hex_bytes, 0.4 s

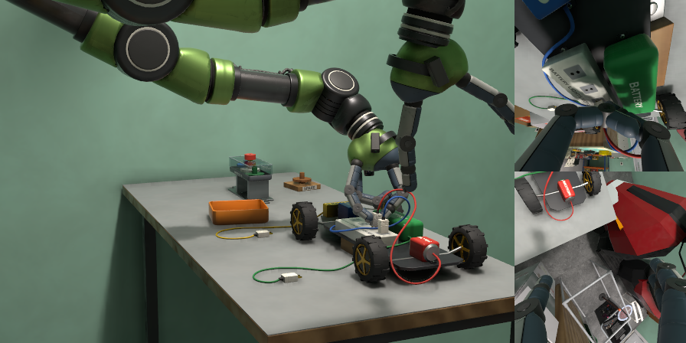R 251 141 864, 44 89 12, 89 -45 3, 126, tips 0 -75 146, 12 74 147, -12 74 147. L 194 294 1151, -5 85 -53, 99 -1 -12, 0, tips 0 12 142, 12 22 97, -12 -11 145. Camera 359, 0 19 98, 100 0 0

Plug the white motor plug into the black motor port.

8058038048008008000008008008008008008008008008007E37C080C61992B932FFF800800800800800800800800800
